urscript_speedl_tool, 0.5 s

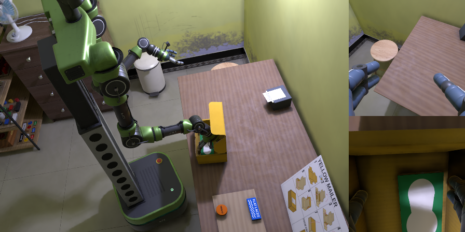R -39 1547 997, -5 99 -10, -100 -5 -3, 125, tips 0 -71 146, 12 72 147, -12 70 147. L -193 1312 1537, 68 66 33, 45 -2 -89, 84, tips 0 51 146, 12 -50 147, -12 -50 147. Base. Camera 2339, -12 77 63, 99 16 0

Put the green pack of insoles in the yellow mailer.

speedl(in_tool([0.000, -0.001, 0.017, 0.07, 0.17, 0.10]), a=5) # right
rq_move(25) # right
set_thumb([0.000, 0.048, 0.017]) # right
set_index([0.000, -0.044, 0.014]) # right
set_middle([0.000, -0.037, 0.010]) # right
speedl(in_tool([0.000, 0.000, 0.000, 0.00, 0.00, 0.00]), a=5) # left
rq_move(84) # left
set_thumb([0.000, 0.000, 0.000]) # left
set_index([0.000, 0.000, 0.000]) # left
set_middle([0.000, 0.000, 0.000]) # left
set_base([0.000, 0.000, 0.000])
